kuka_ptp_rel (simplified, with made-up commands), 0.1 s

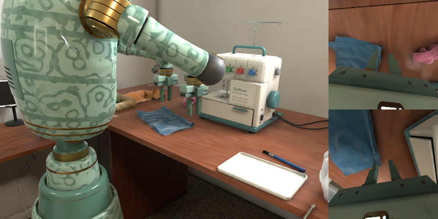R joints 66 26 -76 91 95 -109 14, 485 -115 60, 1 -2 -100, 99 -13 1, 30. L joints 75 25 -87 82 100 -97 -10, 514 125 58, 0 0 -100, 99 -12 0, 30. Torso joints 317. Base. Camera -243 -908 416, 56 77 -31, 81 -59 0

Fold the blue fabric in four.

R: PTP_REL {A1 0.33, A2 0.06, A3 0.02, A4 0.22, A5 0.49, A6 -0.36, A7 0.30}
L: PTP_REL {A1 0.35, A2 0.02, A3 0.06, A4 0.08, A5 0.44, A6 -0.35, A7 0.15}
